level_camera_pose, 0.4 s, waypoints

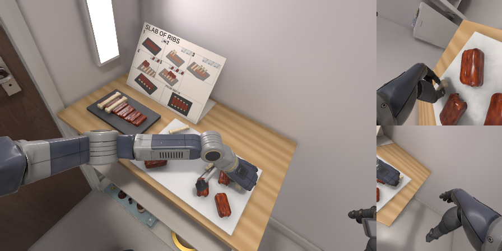R 381 408 91, 0 100 0, 56 0 83, 96, tips 15 -12 123, 21 106 124, 4 106 125, -13 107 122, -28 104 102. L 260 633 314, 27 90 34, -82 4 57, 2, tips 15 -35 124, 16 -60 125, 6 -44 66, -10 -41 57, -21 -41 52. Base. Camera 669, 9 75 66, 99 -12 0
R595602273500600500556500583096t500500500i500500500m500500500r500500500l500500500 L565658329527590534418504557002t500500500i500500500m500500500r500500500l500500500 B500500500

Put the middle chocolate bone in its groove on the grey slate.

L549648338527591533418504557000t502480492i503520492m500500497r499499499
